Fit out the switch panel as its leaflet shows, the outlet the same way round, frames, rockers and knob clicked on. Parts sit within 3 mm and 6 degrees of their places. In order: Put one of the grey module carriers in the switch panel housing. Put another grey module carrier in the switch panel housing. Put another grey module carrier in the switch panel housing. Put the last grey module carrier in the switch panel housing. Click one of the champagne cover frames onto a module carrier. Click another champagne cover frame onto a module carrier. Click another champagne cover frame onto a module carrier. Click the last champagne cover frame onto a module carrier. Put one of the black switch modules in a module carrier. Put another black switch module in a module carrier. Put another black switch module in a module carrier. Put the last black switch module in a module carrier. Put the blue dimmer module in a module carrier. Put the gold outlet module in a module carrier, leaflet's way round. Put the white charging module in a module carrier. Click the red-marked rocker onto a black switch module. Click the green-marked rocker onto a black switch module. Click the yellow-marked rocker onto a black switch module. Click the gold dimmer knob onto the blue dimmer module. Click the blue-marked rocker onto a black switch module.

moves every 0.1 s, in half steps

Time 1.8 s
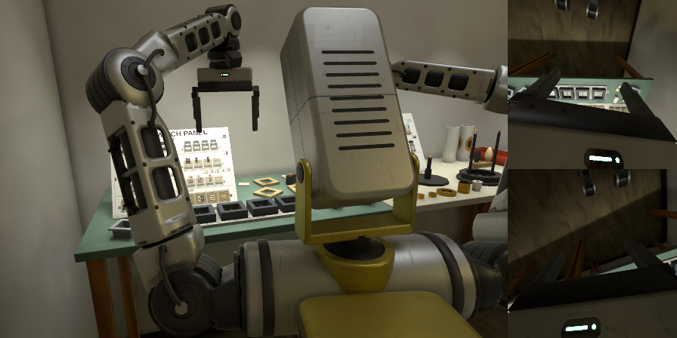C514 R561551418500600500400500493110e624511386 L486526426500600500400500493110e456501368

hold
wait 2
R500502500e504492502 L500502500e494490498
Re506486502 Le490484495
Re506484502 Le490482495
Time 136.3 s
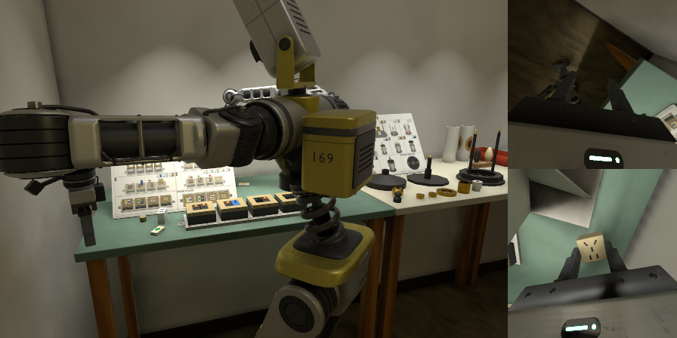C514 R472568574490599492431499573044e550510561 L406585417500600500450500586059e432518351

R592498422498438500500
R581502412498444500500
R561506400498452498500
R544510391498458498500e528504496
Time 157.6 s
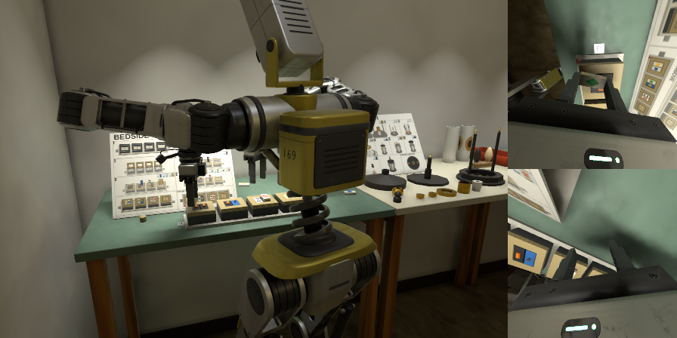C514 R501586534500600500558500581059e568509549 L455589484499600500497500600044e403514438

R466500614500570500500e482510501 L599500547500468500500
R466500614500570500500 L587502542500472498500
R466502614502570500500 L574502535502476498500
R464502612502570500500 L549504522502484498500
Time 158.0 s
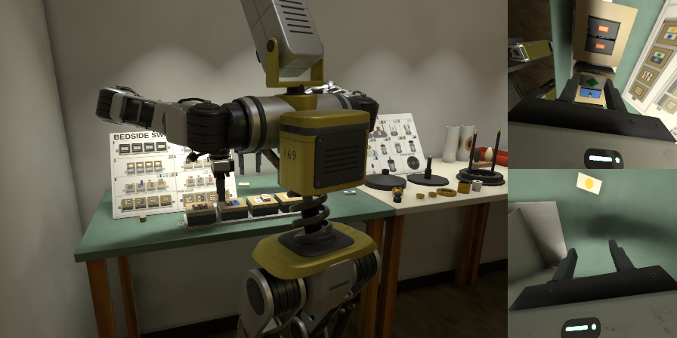C514 R493586559500600499592500539059e562512549 L474589493500600500476500597044e413513462

R466508606502566500500 L525506512500492500500
R472526586502552500500 L508504507500496500500
R480542561502538500500 L502502502
R488542531502520500500
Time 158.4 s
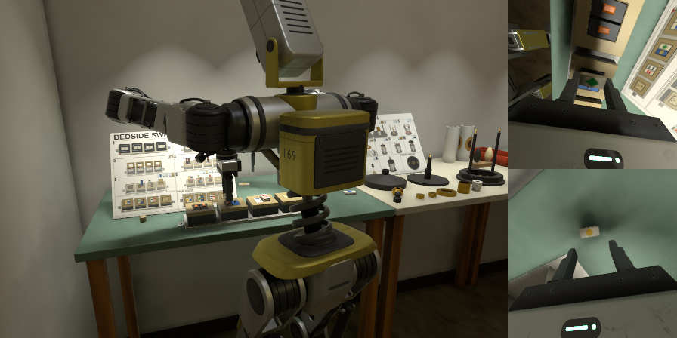C514 R488592578500600499600500498059e550520547 L477590495500600500472500596044e415514466

R493532510
R498518500
hold
R500502500
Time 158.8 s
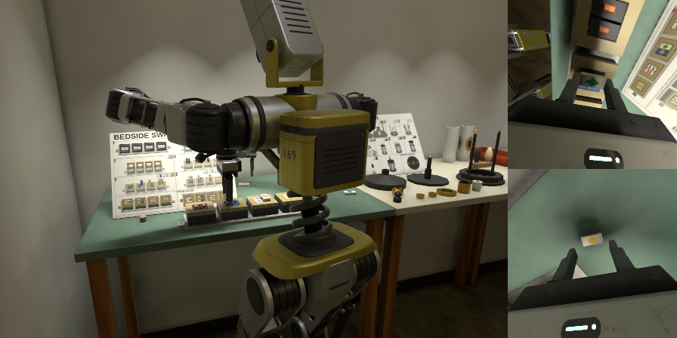C514 R487596579500600500600500496059e548523547 L478590495500600500472500596044e415514466

hold
hold
L500504500
L498510498
L498512498
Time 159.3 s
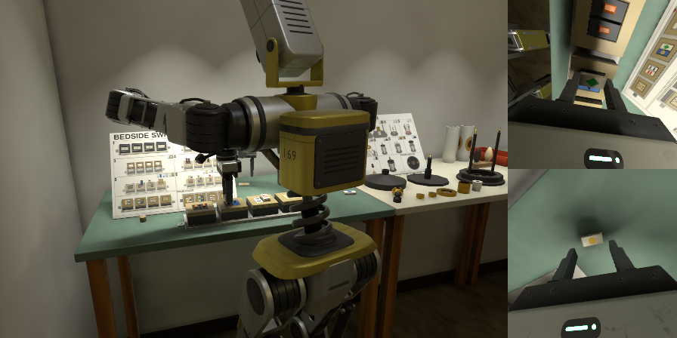C514 R487596580500600500600500496059e548523547 L477591495500600500472500596044e415515466

L500512500
L500512500
L500510500
L500510500
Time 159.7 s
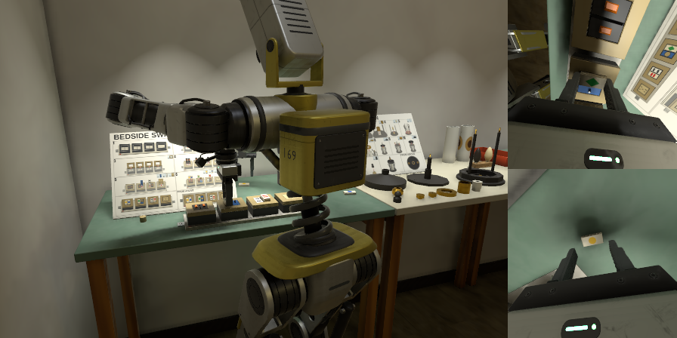C514 R487596579500600500600500496059e548523547 L477593494500600500472500596044e415516466

L500512500
L500514500
L500518500
L498522500
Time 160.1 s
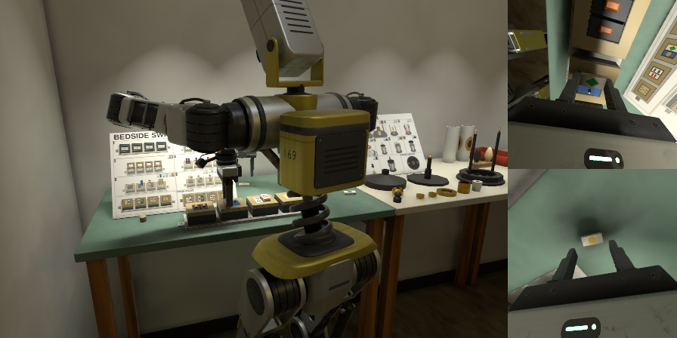C514 R487596579500600500600500496059e548523547 L477594495499600500472500596044e415517467

L500500502
L498500500
hold
hold
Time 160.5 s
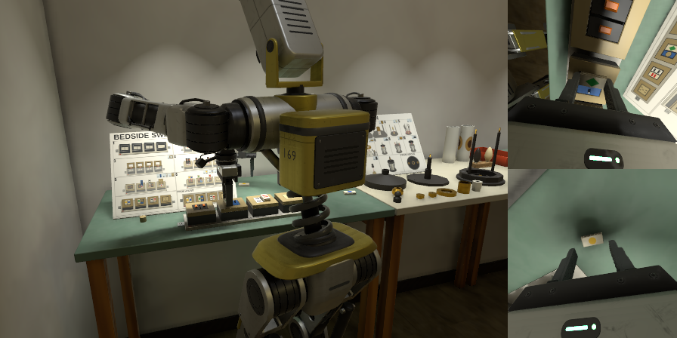C514 R487596580500600500600500496059e548523547 L477594495500600500472500596044e415517466

hold
hold
R500512502
R500526502
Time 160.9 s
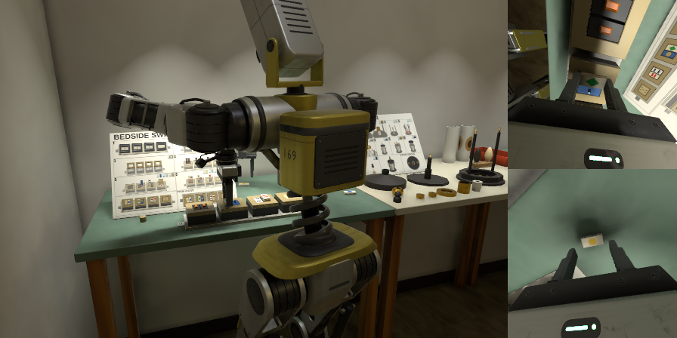C514 R487597580500600500600500496059e548523547 L477594495500600500472500596044e415517466

R500536502500502500500
R500540502
R500536500
R500526500
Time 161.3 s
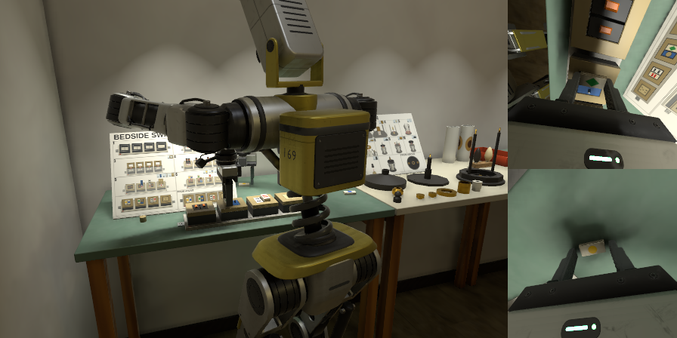C514 R487606580500600500600500495059e547528546 L477594495500600500472500596044e415517466

R500512500
R500504500500500500474 L500502500500502500510
R500500500 L500502500500502500508
L500502500500500500500
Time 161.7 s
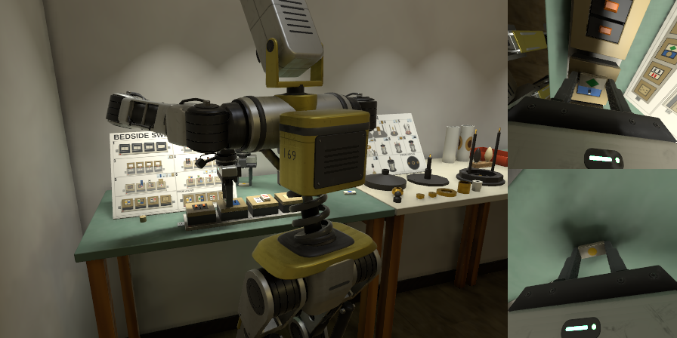C514 R487607580500600500600500495044e546529546 L477594495500600500473500596053e415517466

L500500500
R500498500 L500498500
R500488500 L500486500
R500478498 L500470500
R505472480500498500500 L496448500500502500500
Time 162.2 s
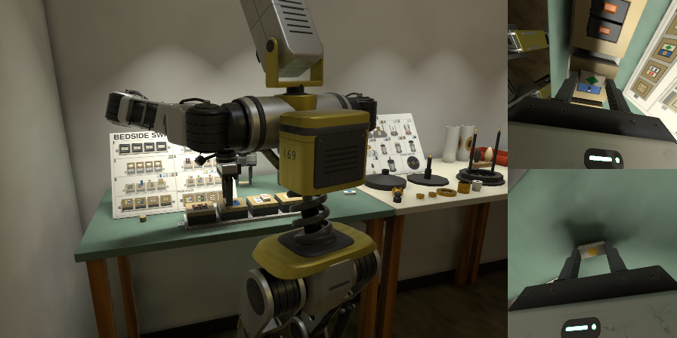C514 R487604580500600500600500495044e547528546 L477591495500600500473500596052e415515466

R513470459500494500500 L488430499500504500500
R521470429500490500500 L464428497500510500500
R527470404498486500500 L436442495500518500500
R528470392498482500500 L410468494500526500500
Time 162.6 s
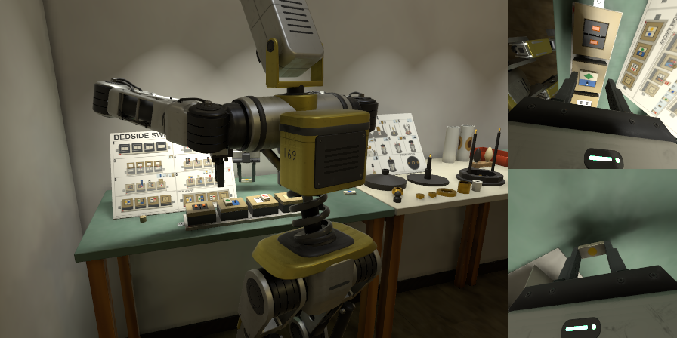C514 R491598565499600501600501503044e558519549 L469576494500600500481500598052e410509455

R528470386498478500500 L390488492500534500482e461506403
R520472383498468498500 L380498491500536502500e467512401
R506476382500458498500 L380500491500536502500e477516408
R482484382500454498500 L380502491498536502500
